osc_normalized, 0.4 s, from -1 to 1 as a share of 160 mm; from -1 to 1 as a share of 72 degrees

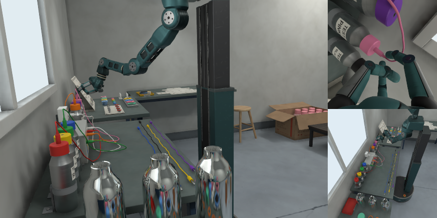R 580 -413 246, 89 -1 -46, 46 0 89, 27, tips 0 30 106, 15 9 153, -16 9 153. Base. Camera 497 1277 447, -25 -95 -20, -96 26 -5

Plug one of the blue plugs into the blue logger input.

[-0.454, 0.080, -0.045, -0.245, 0.086, 0.079, 0.63, 0.000, 0.000, 0.000, 0.000, 0.000, 0.000, 0.000, 0.000, 0.000, 0.000, 0.000, 0.000]
